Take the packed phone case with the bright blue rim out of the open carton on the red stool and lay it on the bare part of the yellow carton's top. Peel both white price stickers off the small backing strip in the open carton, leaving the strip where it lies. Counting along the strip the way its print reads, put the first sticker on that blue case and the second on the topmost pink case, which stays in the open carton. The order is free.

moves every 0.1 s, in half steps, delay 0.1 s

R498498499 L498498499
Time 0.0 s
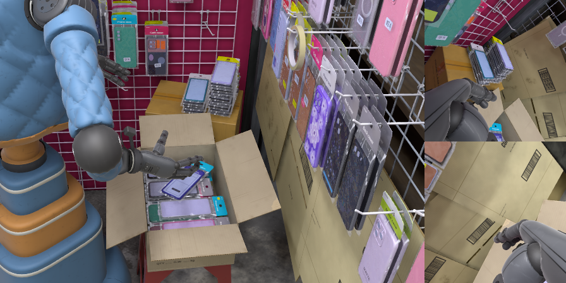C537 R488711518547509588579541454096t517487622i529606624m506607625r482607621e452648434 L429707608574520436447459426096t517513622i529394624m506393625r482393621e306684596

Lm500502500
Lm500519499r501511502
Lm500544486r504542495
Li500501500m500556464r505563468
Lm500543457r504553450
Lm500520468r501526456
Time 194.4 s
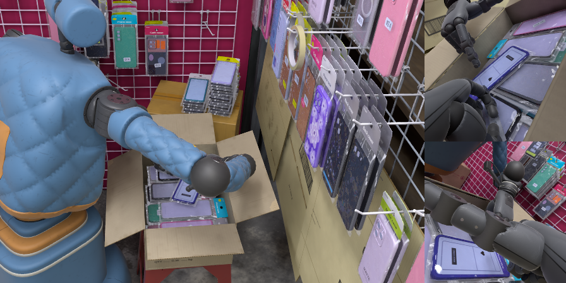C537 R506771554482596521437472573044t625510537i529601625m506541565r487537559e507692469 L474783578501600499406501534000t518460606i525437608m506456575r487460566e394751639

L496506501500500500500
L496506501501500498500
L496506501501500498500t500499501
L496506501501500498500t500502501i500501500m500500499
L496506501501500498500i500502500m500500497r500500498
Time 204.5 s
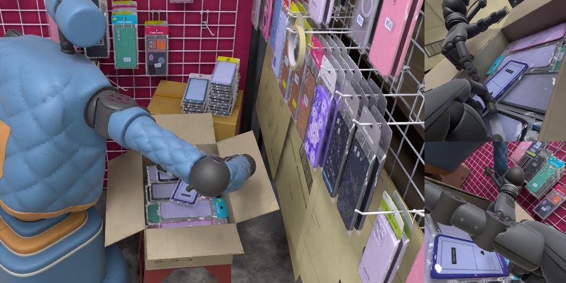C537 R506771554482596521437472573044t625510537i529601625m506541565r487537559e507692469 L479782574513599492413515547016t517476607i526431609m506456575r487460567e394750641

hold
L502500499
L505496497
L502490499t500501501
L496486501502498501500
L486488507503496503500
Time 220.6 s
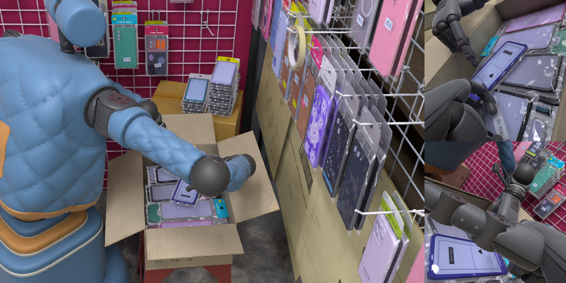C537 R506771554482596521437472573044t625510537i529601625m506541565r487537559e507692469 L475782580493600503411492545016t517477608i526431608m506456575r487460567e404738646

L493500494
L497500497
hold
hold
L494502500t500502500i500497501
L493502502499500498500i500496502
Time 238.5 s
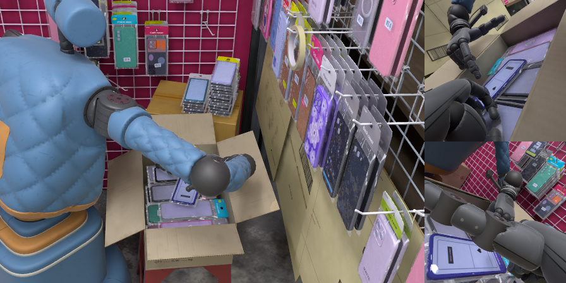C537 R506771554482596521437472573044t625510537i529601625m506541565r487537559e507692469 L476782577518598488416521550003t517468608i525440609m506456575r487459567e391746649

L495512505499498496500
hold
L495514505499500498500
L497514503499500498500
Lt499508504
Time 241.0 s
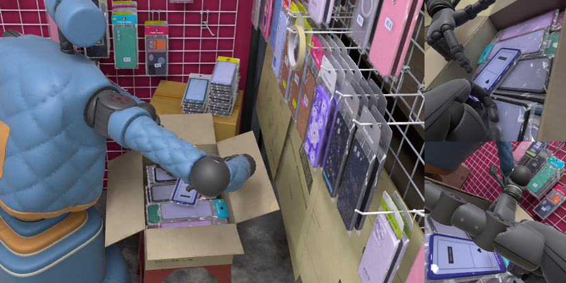C537 R506771554482596521437472573044t625510537i529601625m506541565r487537559e507692469 L476784577499600501414499551000t518466605i525445606m506456572r487459564e402740646

Lt500499501i500501501m500500497r500500497
L495506503500500500500m500500497r500500497
Lt500499501i500501501m500500497r500500497
Li500501501m500500497
L496508501501500498500t500499501m500500497r500499498
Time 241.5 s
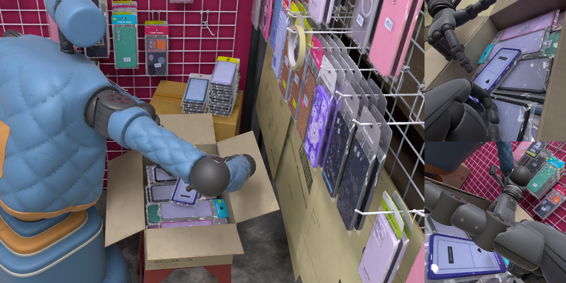C537 R506771554482596521437472573044t625510537i529601625m506541565r487537559e507692469 L476784578499600500414499551000t518463605i525447606m506456567r487459559e401740646

hold
L497506503500500500500t500499501i500501501m500499497r500499498
L497506503
hold
Lt499499502i500501501r500499499
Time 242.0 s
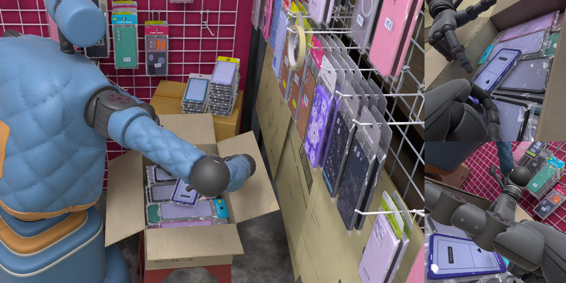C537 R506771554482596521437472573044t625510537i529601625m506541565r487537559e507692469 L476784577500600500414500551000t519462604i524449606m506455564r487458557e401741646

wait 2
L497504503
L497500503t500498501i500502500
L498498501t500498500
L498494501
L498492501t500498500i500503499
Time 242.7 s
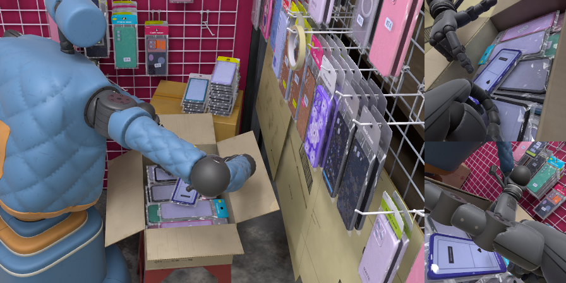C537 R506771554482596521437472573044t625510537i529601625m506541565r487537559e507692469 L475783578500600500414500551000t518461606i524449607m506455563r486457556e401741646

L498490501
L498492499
Lt500497499
Li500503499
hold
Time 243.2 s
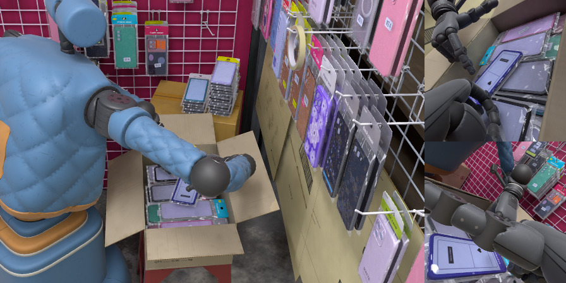C537 R506771554482596521437472573044t625510537i529601625m506541565r487537559e507692469 L475782578500600500414500551000t517461607i524450608m506455563r486457556e401740646

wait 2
L498496499t500499500i500501500m500501502r500500502
L498494499m500501503r500501503
Lm500501504r500501504
Lt500498499i500502499m500500503r500501503
Lm500500502
hold
L496498501499500498500m500500501
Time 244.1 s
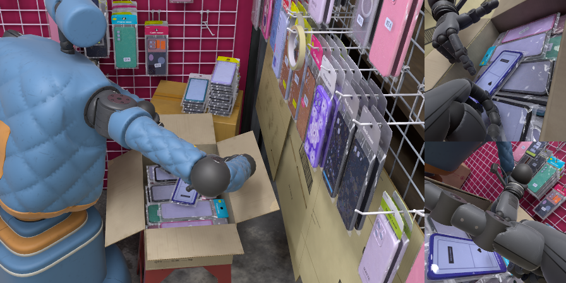C537 R506771554482596521437472573044t625510537i529601625m506541565r487537559e507692469 L475781578500600500414500551000t517461607i524450609m506456568r487458560e401740646

L493498504497506495500t500501500i500498500m500500502r500501502
L489500510496512493500t500506501i501491500m500500505r500501504
Lt500510502i501487500m500500506r500501505
Lt500509500i501489500m500500505r500500504
L498498499r500500503
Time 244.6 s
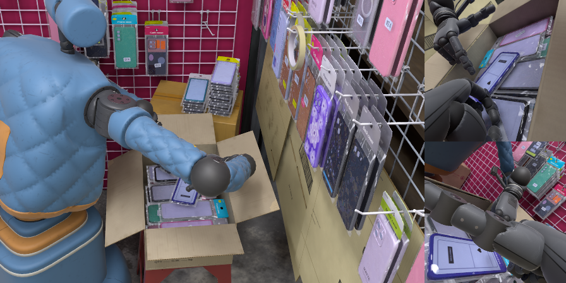C537 R506771554482596521437472573044t625510537i529601625m506541565r487537559e507692469 L474782579504600498417504555003t517468608i525440609m506456573r487460565e399740649

hold
hold
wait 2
L498500499
L500504500
L500506500
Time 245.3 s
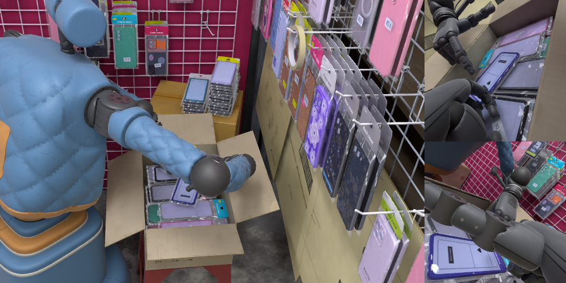C537 R506771554482596521437472573044t625510537i529601625m506541565r487537559e507692469 L474782579504600498417504555009t517471607i525436609m506456575r487460567e399740649

L498504499
hold
hold
L498502499499500502500t501500501
L499502498501500502500t501501502
L499502498503500503500
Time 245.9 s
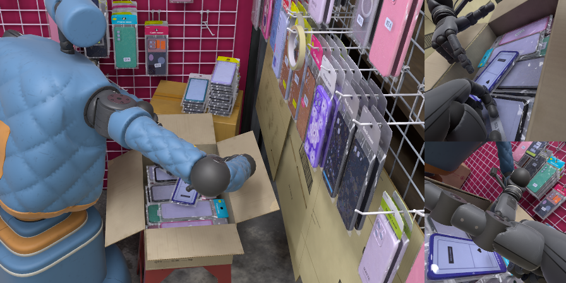C537 R506771554482596521437472573044t625510537i529601625m506541565r487537559e507692469 L475783579503600498417504555008t517471607i525436609m506456575r487460567e399741649

L498504499503500505500
L498504499503500505500
L498504499503500503500t500501502
L496506499503500503500
L496508501i500499501
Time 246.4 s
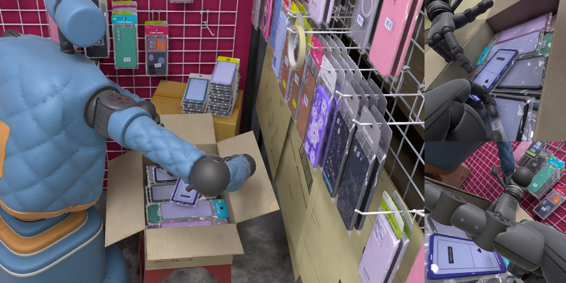C537 R506771554482596521437472573044t625510537i529601625m506541565r487537559e507692469 L475783579499600500417499555008t518471607i525436608m506456575r487460567e401740648

L496512501
L498514501
hold
L495514503
hold
Lt499501503
Lt500499502i500502501
Lt500496501i500504501
hold
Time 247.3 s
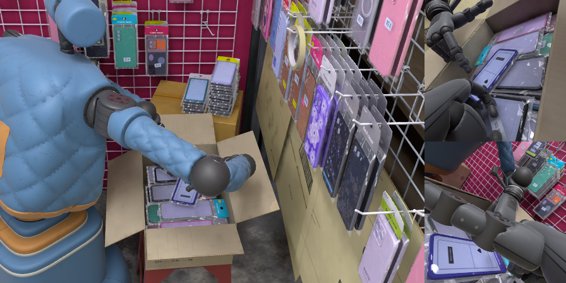C537 R506771554482596521437472573044t625510537i529601625m506541565r487537559e507692469 L475783578499600500417499555008t518471607i525437608m506456575r487460567e401739647

Li500502501
L495514503500500500500i500498501
hold
Lt499499501
L495512503
Lt499499502
Lt499498502
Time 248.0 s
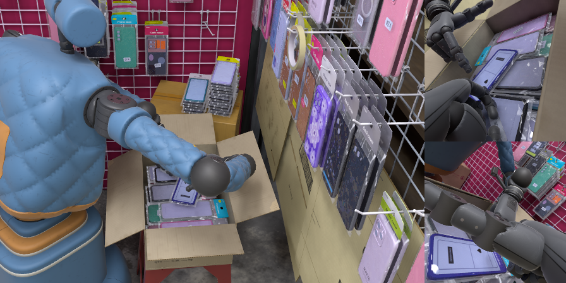C537 R506771554482596521437472573044t625510537i529601625m506541565r487537559e507692469 L475783578499600500417500555000t518464606i525439607m506456575r487460567e401740647

L495510503502500499500
Lt499499502
L495512503500500500500t500499502
Lt500499502
hold
Lt500499501
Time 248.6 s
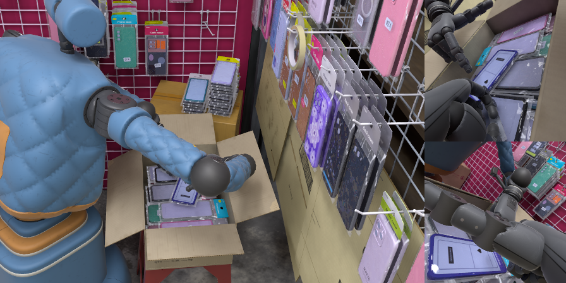C537 R506771554482596521437472573044t625510537i529601625m506541565r487537559e507692469 L475783579500600499417501555000t518460606i525438608m506456575r487460567e400740648

hold
Lt499499502
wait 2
Lt500503501i500500501
Lt500503501i500502500m500500498r500500498
Lm500500497r500500497
L495510503502500501500t500502501
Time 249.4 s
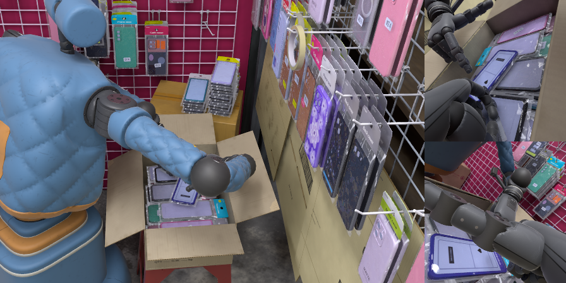C537 R506771554482596521437472573044t625510537i529601625m506541565r487537559e507692469 L475783578500600499417501555000t518458605i525439607m506456574r487460566e400740648

Lm500500497r500500497
L495510503501500498500
L495510503499500498500
Lm500500498r500499498
L495510503500500500500
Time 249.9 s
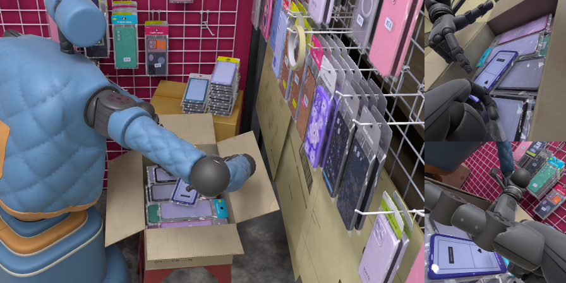C537 R506771554482596521437472573044t625510537i529601625m506541565r487537559e507692469 L475783579502600498417503556000t518458605i525440607m506456570r487460562e399741648

L495508503501500498500
hold
L496508501499498498500
hold
hold
